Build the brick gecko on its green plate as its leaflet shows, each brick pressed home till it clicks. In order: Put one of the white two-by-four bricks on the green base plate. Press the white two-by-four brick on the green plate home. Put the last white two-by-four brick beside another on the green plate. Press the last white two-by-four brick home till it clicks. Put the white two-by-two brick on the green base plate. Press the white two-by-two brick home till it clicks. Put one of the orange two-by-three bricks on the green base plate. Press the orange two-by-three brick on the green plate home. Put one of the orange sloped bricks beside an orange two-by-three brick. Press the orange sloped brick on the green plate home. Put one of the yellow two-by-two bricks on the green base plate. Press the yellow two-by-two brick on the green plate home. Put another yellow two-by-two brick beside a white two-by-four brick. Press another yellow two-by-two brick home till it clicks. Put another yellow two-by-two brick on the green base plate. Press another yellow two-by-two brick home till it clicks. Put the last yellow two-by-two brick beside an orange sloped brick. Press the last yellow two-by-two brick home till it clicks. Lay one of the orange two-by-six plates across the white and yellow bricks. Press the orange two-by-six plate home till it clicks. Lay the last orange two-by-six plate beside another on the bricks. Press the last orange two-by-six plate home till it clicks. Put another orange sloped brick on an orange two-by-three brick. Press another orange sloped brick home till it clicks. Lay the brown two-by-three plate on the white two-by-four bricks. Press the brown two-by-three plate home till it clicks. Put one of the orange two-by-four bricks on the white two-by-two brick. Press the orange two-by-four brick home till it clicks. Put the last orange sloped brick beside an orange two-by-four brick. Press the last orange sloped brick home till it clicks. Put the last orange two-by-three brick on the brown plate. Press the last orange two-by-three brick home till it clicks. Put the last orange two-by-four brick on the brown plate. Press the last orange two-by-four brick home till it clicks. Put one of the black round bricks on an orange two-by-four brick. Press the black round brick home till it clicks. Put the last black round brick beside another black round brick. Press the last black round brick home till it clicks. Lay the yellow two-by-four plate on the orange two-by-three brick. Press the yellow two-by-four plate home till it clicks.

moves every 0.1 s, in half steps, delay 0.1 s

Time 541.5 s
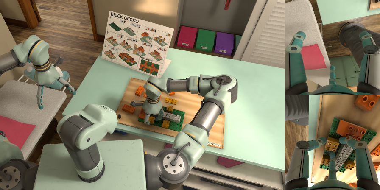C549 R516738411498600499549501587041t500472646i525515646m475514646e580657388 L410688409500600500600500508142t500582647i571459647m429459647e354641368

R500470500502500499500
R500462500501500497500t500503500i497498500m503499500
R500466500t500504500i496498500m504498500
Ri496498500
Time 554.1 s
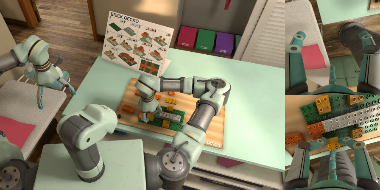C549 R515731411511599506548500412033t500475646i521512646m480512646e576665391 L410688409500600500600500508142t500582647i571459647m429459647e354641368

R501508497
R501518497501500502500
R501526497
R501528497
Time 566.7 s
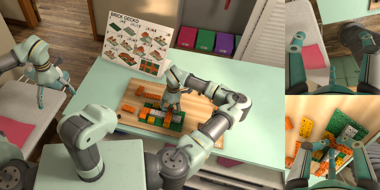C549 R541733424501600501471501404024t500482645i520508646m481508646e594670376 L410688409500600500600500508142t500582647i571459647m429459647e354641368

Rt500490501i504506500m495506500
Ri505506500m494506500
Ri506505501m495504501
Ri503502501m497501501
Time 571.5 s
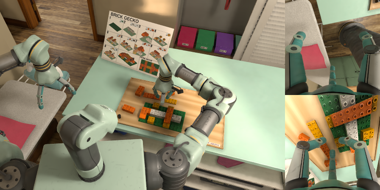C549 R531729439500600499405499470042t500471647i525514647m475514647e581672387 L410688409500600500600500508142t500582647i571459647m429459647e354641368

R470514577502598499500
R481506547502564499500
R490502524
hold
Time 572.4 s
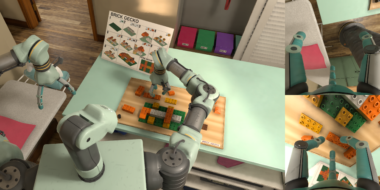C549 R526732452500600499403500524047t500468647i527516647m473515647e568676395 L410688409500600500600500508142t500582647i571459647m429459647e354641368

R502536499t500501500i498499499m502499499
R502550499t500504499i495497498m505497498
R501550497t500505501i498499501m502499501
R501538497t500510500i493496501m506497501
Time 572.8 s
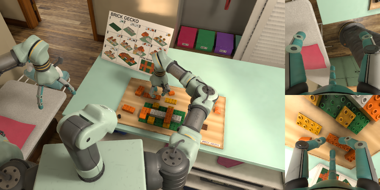C549 R526738452500600499403500524037t500472646i523513645m478513645e567680395 L410688409500600500600500508142t500582647i571459647m429459647e354641368

R501520497t500501500i499500500m501499500
Rt500505498i493496497m507496497
Ri493496497
R501504497i494497498m506497498
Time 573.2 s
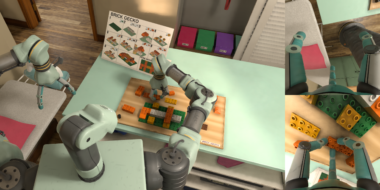C549 R526741452500600500403500524029t500477645i520511645m480511645e567682394 L410688409500600500600500508142t500582647i571459647m429459647e354641368

hold
Ri494497498m507497498
R501500497500498500500
R500486493500490500500
R497464485499476498500
R493434469496442498500
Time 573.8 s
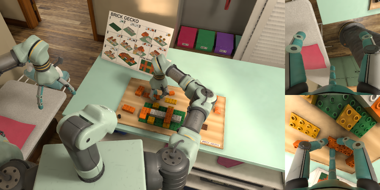C549 R526741452500600500403500522028t500479645i520510646m480510646e567682394 L410688409500600500600500508142t500582647i571459647m429459647e354641368

R489412452495410496500t500502499i492498497m507497497
R487422439492380496500
R485450430489364498500t500501500
R483482427486356497500t500501500m508498497
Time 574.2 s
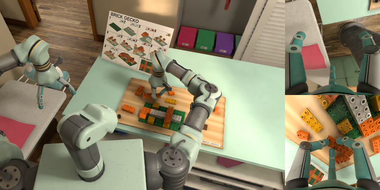C549 R524729445503600498403502474025t500482644i519509645m480508645e571671394 L410688409500600500600500508142t500582647i571459647m429459647e354641368

R484502428484356499500t500501500i491498497m509498497
R486508434486370500500
R487506443486388500500
R491504460490422502500t500501500
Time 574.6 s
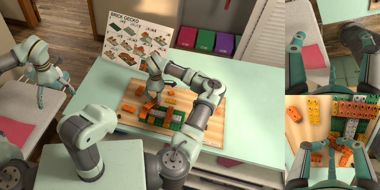C549 R522729434507600494446498416024t500482644i519508645m480508646e573666393 L410688409500600500600500508142t500582647i571459647m429459647e354641368

R495500475494454502500
hold
hold
hold
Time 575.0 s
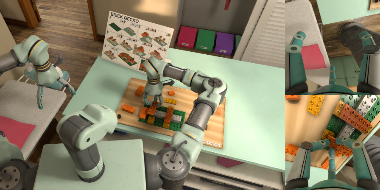C549 R521730430508599492471495405024t500483644i519508646m480508646e573665393 L410688409500600500600500508142t500582647i571459647m429459647e354641368

hold
R500506493512498496500
R501512487523496494500
R501516487523496494500
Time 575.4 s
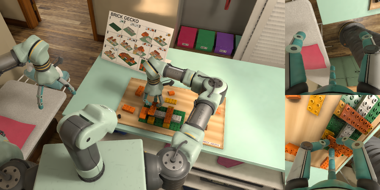C549 R521731430509600497472499404024t500483644i519508646m480508646e574666393 L410688409500600500600500508142t500582647i571459647m429459647e354641368

R500514490
R501510494
R501508497
R503504493502500499500
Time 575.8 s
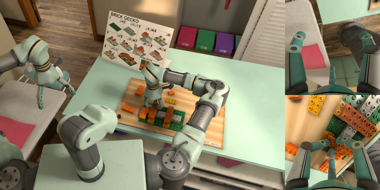C549 R521733429511599503473506404024t500483644i519508646m480508646e575667392 L410688409500600500600500508142t500582647i571459647m429459647e354641368

R505500489
R506502488505500504500
R506502488508500509500
R504502492512500514500t500499500i493499497m508499497
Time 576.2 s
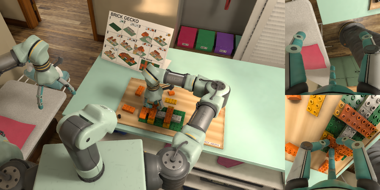C549 R522733428510599505473507404023t500483644i519508646m480508646e576667391 L409688409500600500600500508142t500582647i571459647m429459647e354641368

R504502495513500515500
Rt500498500i495501498m506501498
Rt500494502i500504500m500504500
R502500499t500491502i504506501m497506501
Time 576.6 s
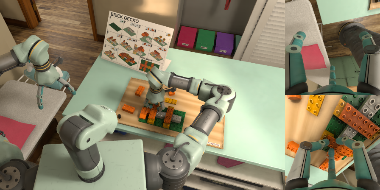C549 R522733428503599511472511405025t500480645i519508645m480508645e581670387 L410688409500600500600500508142t500582647i571459647m429459647e354641368

Ri505506502m496506501
Ri505505502m496505501
R501496497m496504501
R501492497m498501501
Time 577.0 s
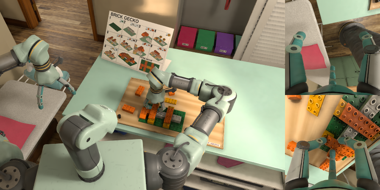C549 R522734428503599511472511405038t500473646i523513646m477514646e582670387 L410688409500600500600500508142t500582647i571459647m429459647e354641368

R498486494
R495478482492500503500i501501500m500499500
R487472468483500504500t500503501i496497500m504497500
R485476461481500504500t500504501i495497500m505497500
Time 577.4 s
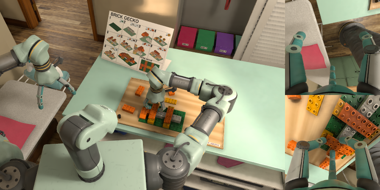C549 R522731426502600508472508404039t500473646i524514647m476514647e582669387 L410688409500600500600500508142t500582647i571459647m429459647e354641368

R488484465482500505500t500504501i495497500m505497500
R492490474488500504500t500506500i495497500m505497500
Rt500506500i495497500m505497500
Rt500506500i495497500m505497500
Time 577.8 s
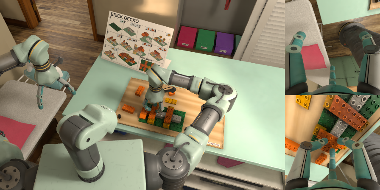C549 R520730422500600500472500404025t500480647i518511647m482510647e581668387 L410688409500600500600500508142t500582647i571459647m429459647e354641368

Rt500506499i495497499m506497499
R499498498t500506499i495497499m506497499
Rt500506500i495497500m505497500
Rt500505500m504498500
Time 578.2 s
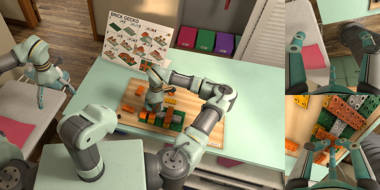C549 R520730421500600499472499404011t500487646i512507647m488507647e581668387 L410688409500600500600500508142t500582647i571459647m429459647e354641368

Rt500505500i496497500m504498500
Rt500505500i495497500m505497500
Rt500505500i495497500m505497500
Rt500504500i495497500m505497500
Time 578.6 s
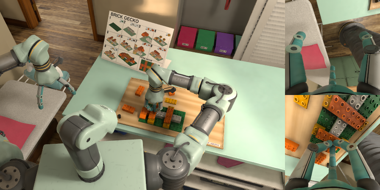C549 R520730421500600499472499404001t500492647i508505647m492504647e581668387 L410688409500600500600500508142t500582647i571459647m429459647e354641368

Rt500503499i496498498m504498498
R501506497t500505497i494496496m506496496
R499516496t500506497i493496496m507496496
R501526494m506496497
R502532496
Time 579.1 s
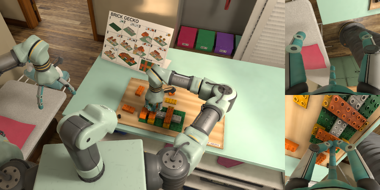C549 R520731421500600499472499404000t500493647i507504647m493504647e581669387 L410688409500600500600500508142t500582647i571459647m429459647e354641368

R501532497
R502538499
R502534499
hold
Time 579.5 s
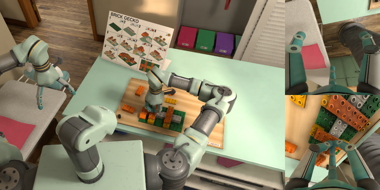C549 R519732421500600500472500404000t500493647i507503646m494503646e581670387 L409688408500600500600500508142t500582647i571459647m429459647e354641368

Rt500509496i490495496m509495496
Rt500518489i479489486m520489486
Rt500526482i470484475m529483475
Rt500526482i469483473m529482475
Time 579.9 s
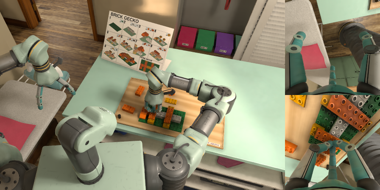C549 R519733421499600500472500404000t500494647i506503646m496503645e581671388 L409688408500600500600500508142t500582647i571459647m429459647e354641368

R508528497
R508514497m528483476
R508498497
R508482497
R509468499
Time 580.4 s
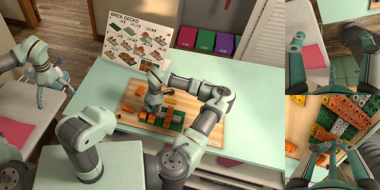C549 R519733421500600500472500404000t500494646i506503646m496503645e581671388 L409688408500600500600500508142t500582647i571459647m429459647e354641368

R516466513500494500500m529482475
R527472535502486499500i470483474
R547484572500472500500t500516489i479488483m520488484
R568492609500458500500t500494498i501501496m498500496
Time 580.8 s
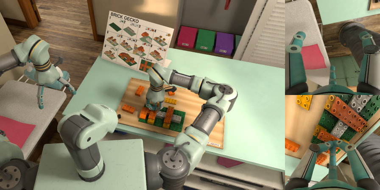C549 R522729424500600500476500403000t500494646i506503646m496503646e582667387 L410688409500600500600500508142t500582647i571459647m429459647e354641368

R586500635500448500500t500478500i518511500m480511500
R596504648500444500500t500480500i521513501m478513501
R597512642502446499500t500480501
R590516633503450501500
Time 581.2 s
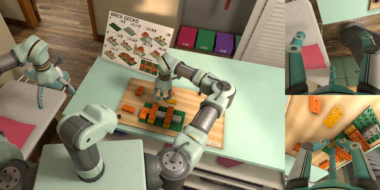C549 R533729442500600498498498400025t500478646i517510645m483510645e579665389 L410688409500600500600500508142t500582647i571459647m429459647e354641368

R568514599504460499500
R545508564504474499500
R522502531502486499500
R511498512502494499500
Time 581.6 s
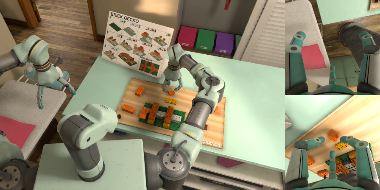C549 R544732460500600499521499402047t500468646i527515647m473516646e571665395 L410688409500600500600500508142t500582647i571459647m429459647e354641368

hold
hold
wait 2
R497506495
R497518495500498500500
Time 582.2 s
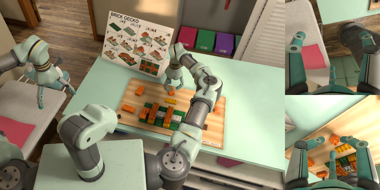C549 R546732462500600499524499403047t500468646i527515647m473516646e569665395 L410688409500600500600500508142t500582647i571459647m429459647e354641368

R498534494
R499544496t500503500i496498500m503498500
R499538496t500504500i495498500
R499526496t500504500m503498500
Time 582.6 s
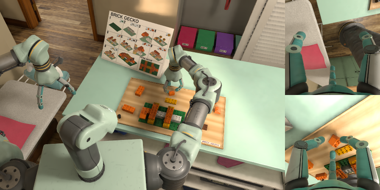C549 R545737462500600499525499403044t500470646i526515647m474515646e569668396 L410688409500600500600500508142t500582647i571459647m429459647e354641368

Rt500504500i495497500m503498500
Rt500504500i496497500m503498500
Rt500504500i496497500m503498500
Rt500504500i500500499m499500500
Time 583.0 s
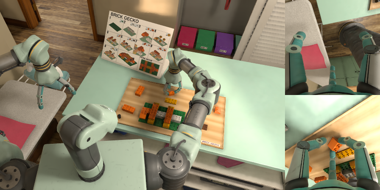C549 R545740461500600499525499403035t500475646i522512647m477513646e569669395 L410688409500600500600500508142t500582647i571459647m429459647e354641368

Rt500504500i500501499m499501500
Rt500504500
Rt500504500i500501500
Rt500504500
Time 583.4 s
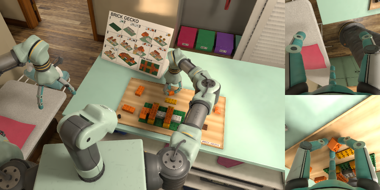C549 R545740461500600499525499403034t500479646i522512646m475514647e569669395 L410688409500600500600500508142t500582647i571459647m429459647e354641368

Rt500504500
Rt500504500
Rt500504500
Rt500504500
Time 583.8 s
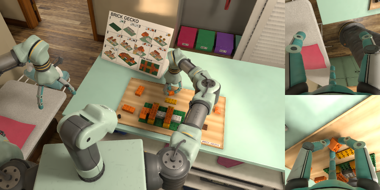C549 R545740461500600499525499403030t500484646i522513647m475514647e569669395 L410688409500600500600500508142t500582647i571459647m429459647e354641368

Rt500504500
Rt500504500
Rt500504500
Rt500504500
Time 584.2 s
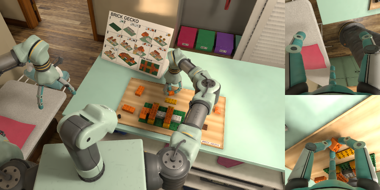C549 R545740461500600499525499403027t500489646i522513647m475514647e569669395 L410688409500600500600500508142t500582647i571459647m429459647e354641368

R493482490502494499500t500504500
R481464479503486501500t500504500
R455436453504464499500t500500499i499499500m502499500
R428412424506442501500t500502498i494497498m506497498
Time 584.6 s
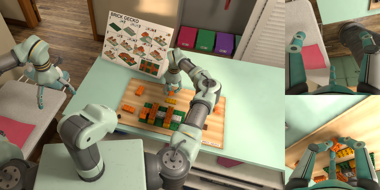C549 R544737460500600500528500404024t500494646i522513647m475514647e571667394 L410688409500600500600500508142t500582647i571459647m429459647e354641368

R401416396507420500500t500505497i490494496m510494496
R384440376509406499500t500507496i489494495m511494495
R376478367508398497500
R372506365509396496500t500503498i490496496
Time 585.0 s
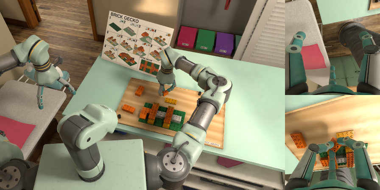C549 R529726445500600505565504424018t500497644i521510646m477511646e577660390 L410688408500600500600500508142t500582647i571459647m429459647e354641368

R384520379507406495500t500502499
R405520398505422497500i489497496m511496496
R435514428503446498500
R463506457m511497496
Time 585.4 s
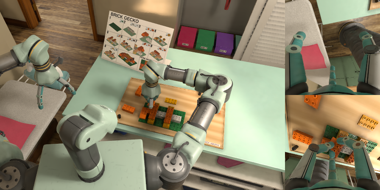C549 R513728429499600509591504459018t500497644i521510646m478511645e576660392 L410688409500600500600500508142t500582647i571459647m429459647e354641368

hold
hold
Ri489498496
hold
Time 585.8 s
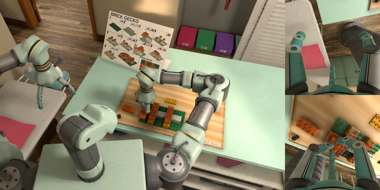C549 R509729424499600509596504472018t500497644i520510646m478511645e574660392 L410688409500600500600500508142t500582647i571459647m429459647e354641368

hold
R506500498503500508500
R510504498506500515500
R513508498506500515500
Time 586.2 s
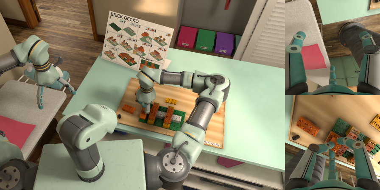C549 R509729424497599510596506472018t500497644i520510646m478511645e575660392 L409688409500600500600500508142t500582647i571459647m429459647e354641368

R512510499m511498496
R507510500
R504512499
Ri488498495
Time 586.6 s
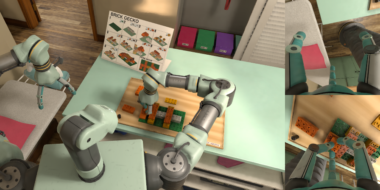C549 R510731424491599512595512472018t500497644i520510646m478512646e579663389 L410688409500600500600500508142t500582647i571459647m429459647e354641368

R502506499
R504502499t500501500
R508502502i488498496m512497496
R509502503497500507500
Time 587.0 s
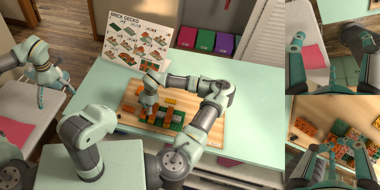C549 R511732424491599512595512472018t500497644i520510645m478512646e580664389 L410688409500600500600500508142t500582647i571459647m429459647e354641368

R509502503494500512500
R507502503493500517500
R506502501491502518500i491498496m509498497
Ri497499499m503499499
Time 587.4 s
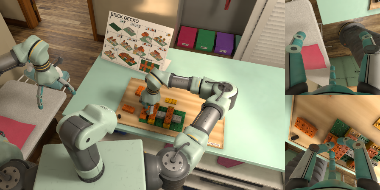C549 R512732425484598509594518472018t500497644i520511646m477512646e583666387 L410688409500600500600500508142t500582647i571459647m429459647e354641368

Rt500499500i501501500m499500500
R499500498498500504500t500498500i502502500m498501500
Rt500496500i503502500m498502500
R497500499t500495500i504503500m497503500
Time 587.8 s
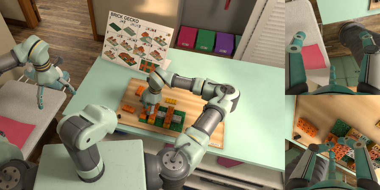C549 R511733425481598507593520471022t500495644i522512646m475513646e583667386 L410688409500600500600500508142t500582647i571459647m429459647e354641368

R497496499t500480501i510506500m490507500
R497490499t500476503i507505501m492505501
R499480498501500497500i503503501m496503501
R501470497496500488500i498500501m501500501
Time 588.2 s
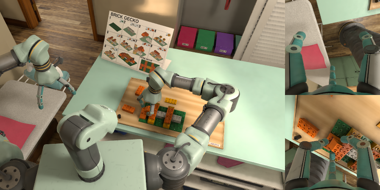C549 R511732425481598506593520471050t500473646i530517646m468518646e583666386 L410688409500600500600500508142t500582647i571459647m429459647e354641368

R503464493492500479500t500504500i497498500m504499500
R504470492489500471500t500505500i495497500m505498500
R504478492489500466500t500505500i495497500m505497500
R504488495492500474500t500505500i495498500m504497500
